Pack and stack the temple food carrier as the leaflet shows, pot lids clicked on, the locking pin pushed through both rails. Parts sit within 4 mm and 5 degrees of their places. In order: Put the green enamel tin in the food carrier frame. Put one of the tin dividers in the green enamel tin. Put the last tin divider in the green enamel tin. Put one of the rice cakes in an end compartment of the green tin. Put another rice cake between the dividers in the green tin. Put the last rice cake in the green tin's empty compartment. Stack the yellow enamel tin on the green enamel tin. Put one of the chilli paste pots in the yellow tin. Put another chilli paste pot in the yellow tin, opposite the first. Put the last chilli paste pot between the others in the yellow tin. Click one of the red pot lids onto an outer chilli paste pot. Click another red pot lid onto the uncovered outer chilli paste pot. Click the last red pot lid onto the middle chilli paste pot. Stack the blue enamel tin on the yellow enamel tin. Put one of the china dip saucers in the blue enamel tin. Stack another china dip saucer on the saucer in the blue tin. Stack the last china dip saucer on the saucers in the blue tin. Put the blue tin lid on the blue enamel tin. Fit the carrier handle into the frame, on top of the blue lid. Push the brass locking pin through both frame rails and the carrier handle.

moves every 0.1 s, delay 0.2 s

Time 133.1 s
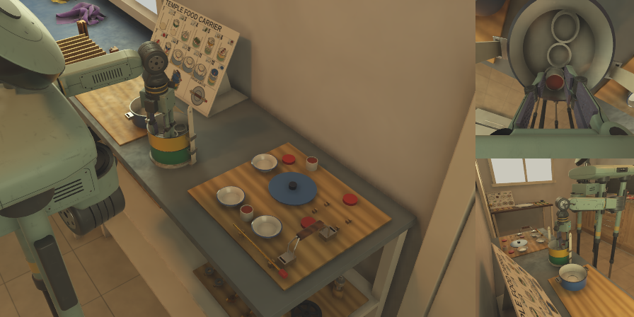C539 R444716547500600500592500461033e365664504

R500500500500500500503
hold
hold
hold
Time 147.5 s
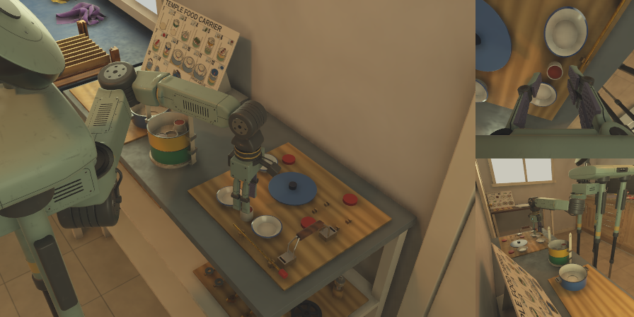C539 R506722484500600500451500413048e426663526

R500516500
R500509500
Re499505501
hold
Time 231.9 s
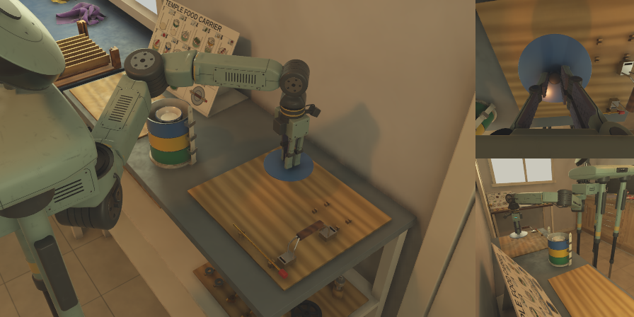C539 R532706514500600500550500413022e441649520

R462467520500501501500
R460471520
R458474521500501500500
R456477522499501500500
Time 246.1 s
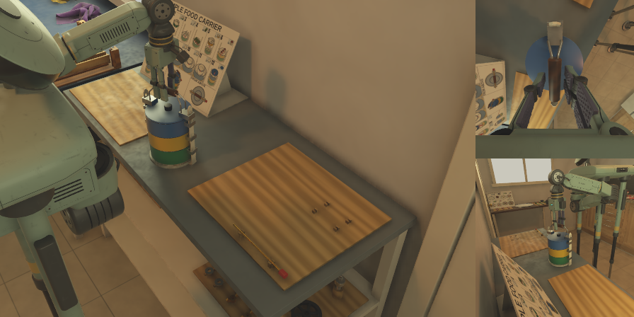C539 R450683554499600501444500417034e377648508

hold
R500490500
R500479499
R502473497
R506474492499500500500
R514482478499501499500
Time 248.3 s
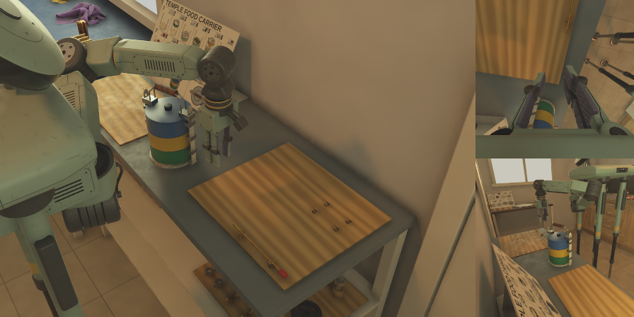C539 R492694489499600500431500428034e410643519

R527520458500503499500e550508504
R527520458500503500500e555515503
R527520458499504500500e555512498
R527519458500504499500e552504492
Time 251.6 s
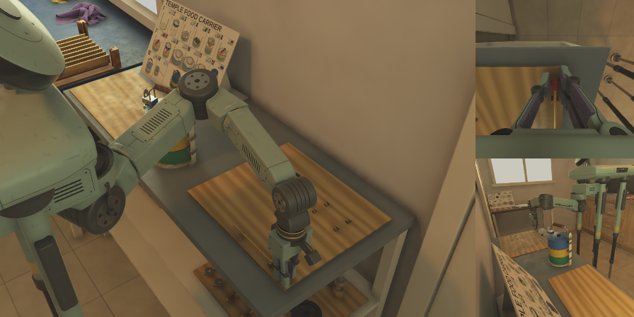C539 R529733432500600500420500441015e478657506

hold
hold
hold
R500492500
R500482500
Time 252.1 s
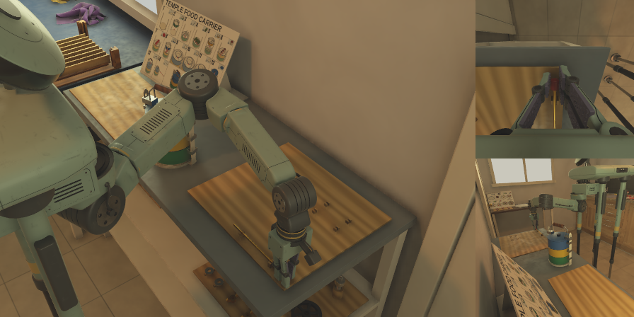C539 R529733432500600500420500440014e478657506

R500474505500499500500
R498471512
R496468524500497500500
R494469535500496500500
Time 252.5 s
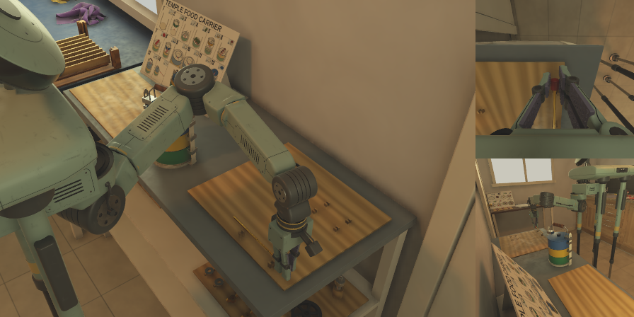C539 R529723434500600500420500440014e474653507

R492472543500494500500
R492476547500494501500
R491478549500494501500
R491481549501494501500
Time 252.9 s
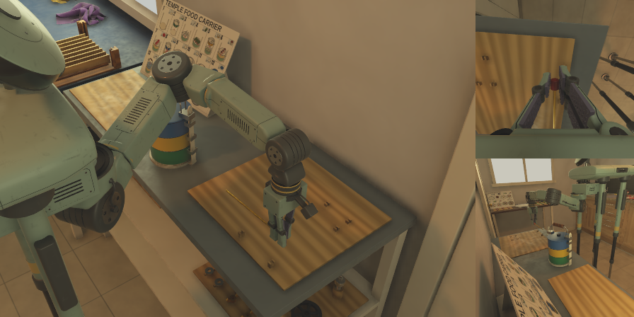C539 R525711451501600499425500434014e459648514

R491482550501494500500
R492484549501494500500
R492485549501494501500
R492485550500494501500
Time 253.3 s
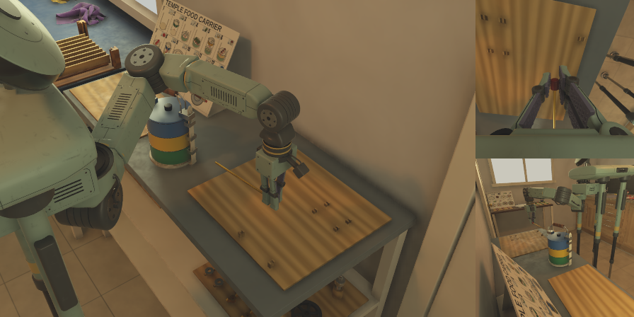C539 R521704472501600499431500428014e443647519

R491485549500494500500
R491486550501493500500
R491485550501493500500
R492486546501494501500
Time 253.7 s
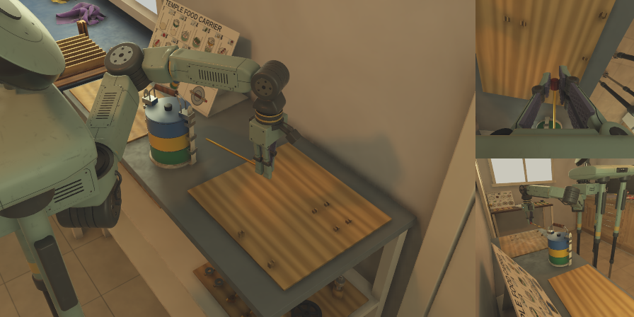C539 R517697493500600499438500421014e431647521

R493489538501495500500
R496493526501497500500
R498496514
hold
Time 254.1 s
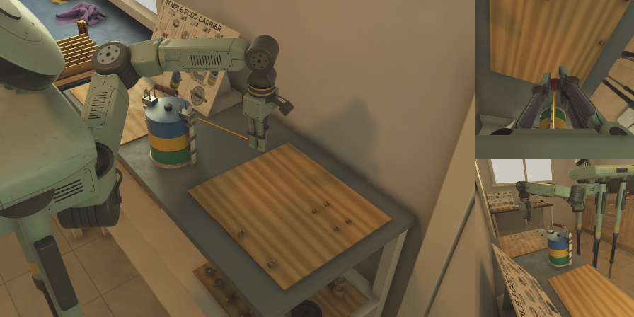C539 R514692509501600499444500417014e426647521

hold
hold
hold
R498500502500499501500
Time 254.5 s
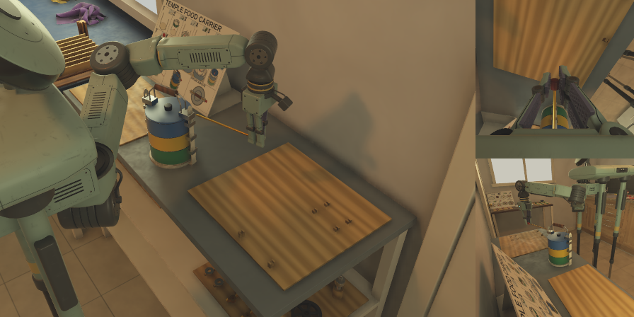C539 R514692511500600500444500417014e425647521

R495500505500498501500
R494500506
R494500505
R496500503
R498500502
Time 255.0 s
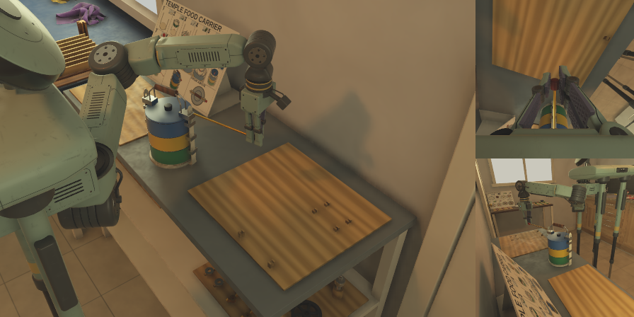C539 R512692512500600500445500416014e424647521

hold
hold
R498500501501500500500
R496499502
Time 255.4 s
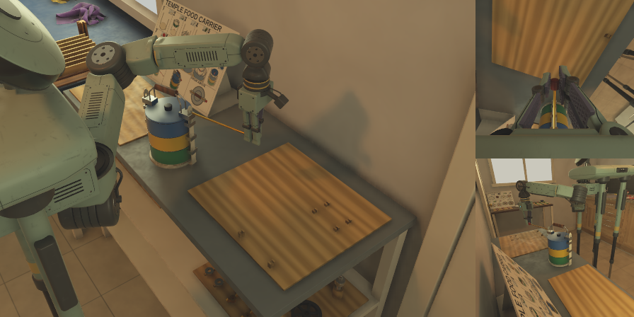C539 R512692513499600500445500416014e423647521

R494499503
R493500505
R493500505
R494500505
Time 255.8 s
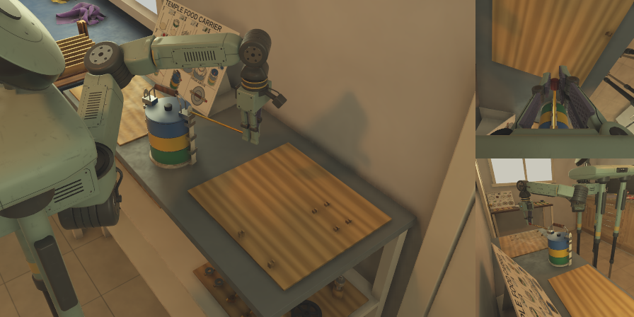C539 R510692514500600501445500416014e421647521

R496500503
hold
hold
hold
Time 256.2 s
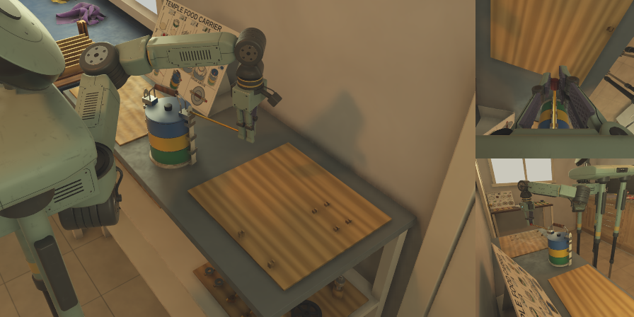C539 R508692516500600501445500416014e419647521

R491499506
R481499513
R475499517
R473500518
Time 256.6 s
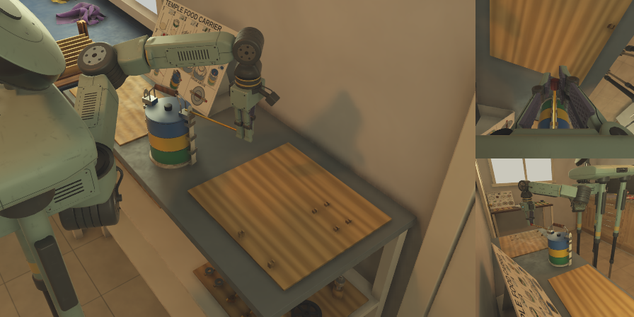C539 R504692518500600501445500416014e415648521

R473500518
R473500518
R473500518
R473500518
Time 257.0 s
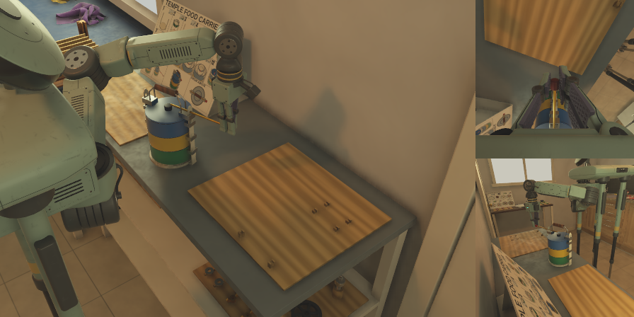C539 R492692526500600501445500416014e404650520

R473500518
R474500518500500500500
R479500515
R485499510e488495494
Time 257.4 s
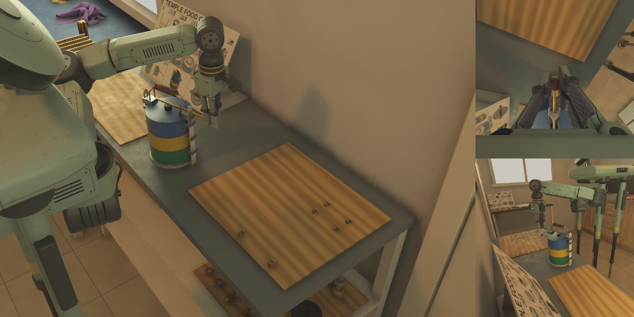C539 R481692533500600500445500416014e394652518

R490499507e491489493
R492500506e493490494
R492500505e492495495
R492500505
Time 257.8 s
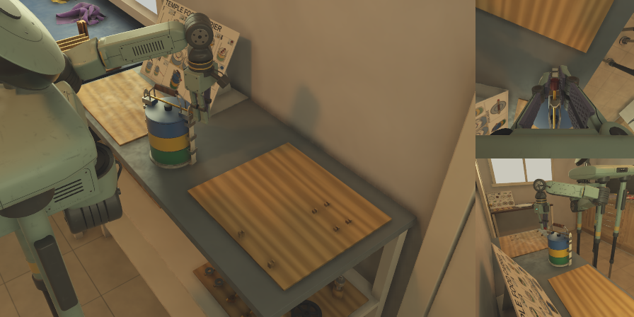C539 R476692537500600500445500416014e390650515

R492500505
R493500505
R496499503
hold
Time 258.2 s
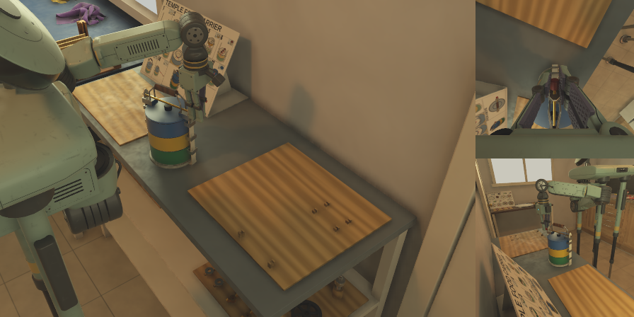C539 R473692539500600500445500416014e387650514

hold
hold
R500500500500500500513
hold
hold
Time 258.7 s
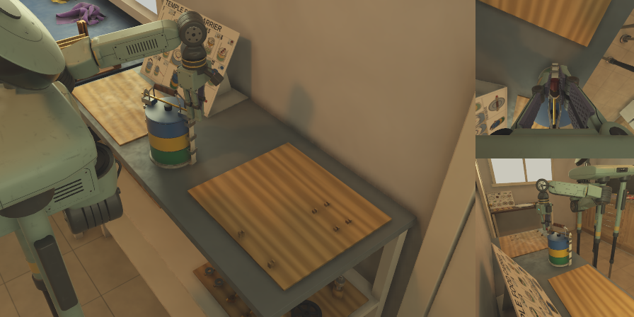C539 R472692539500600500445500416015e387650514

hold
hold
hold
hold
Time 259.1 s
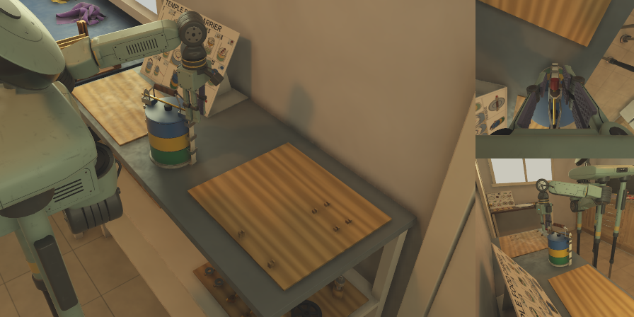C539 R472692539500600500445500416027e387650514

hold
R504496497
R509491494
R514484491
R517480489
R519477487
R519477487
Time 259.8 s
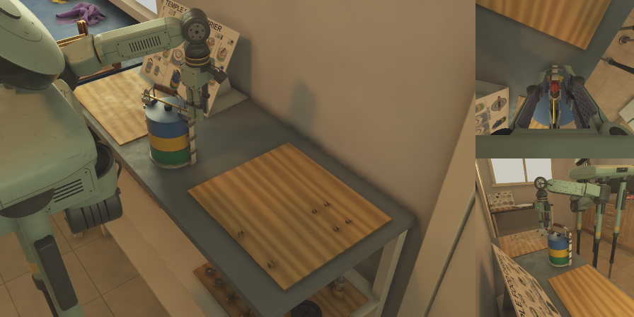C539 R477687536500600500445500416027e392646515

R515480489
R512485492
R506493496
R502498499
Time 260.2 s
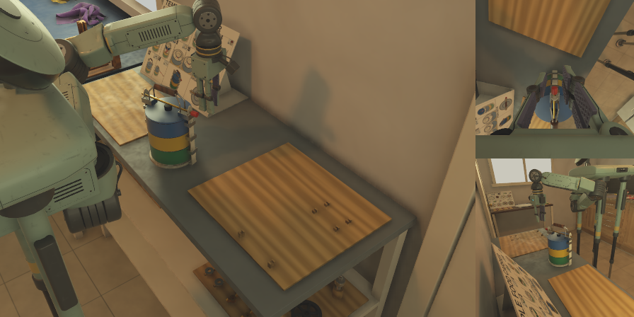C539 R484678531500600501445500416027e399641515

hold
hold
hold
R500500500
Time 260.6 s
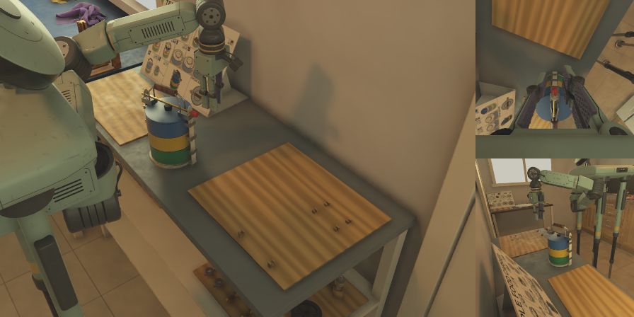C539 R485677531500600500445500416028e399640515

hold
hold
hold
hold
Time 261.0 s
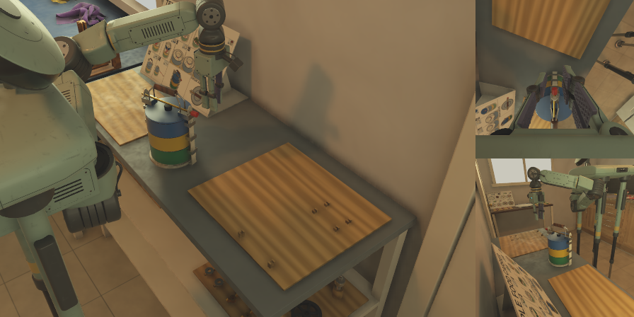C539 R485677531500600500445500416028e399640515

hold
hold
hold
hold
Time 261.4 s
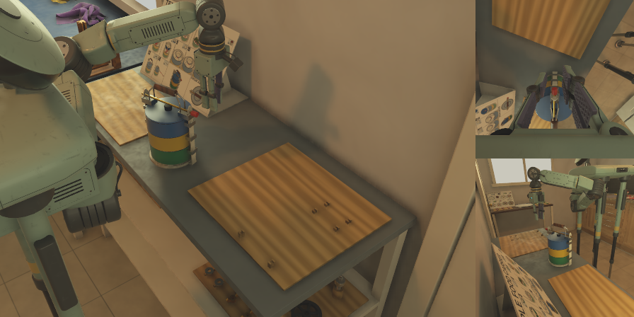C539 R485677531500600500445500416028e399640515

done
